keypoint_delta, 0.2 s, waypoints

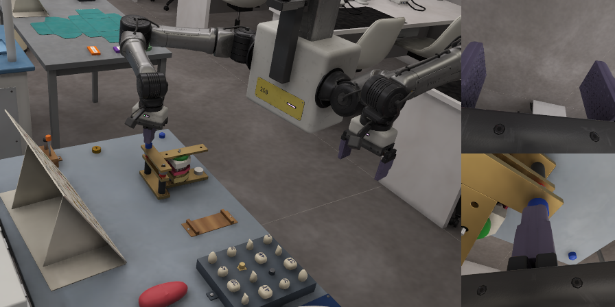R -146 803 1361, 1 100 0, -97 1 25, 0. L 387 602 1014, 0 100 0, -68 0 74, 94. Base. Camera 948, 7 52 85, 99 -13 0

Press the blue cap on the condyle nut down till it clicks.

R500518500500500500500499500 L500500500 B500501500
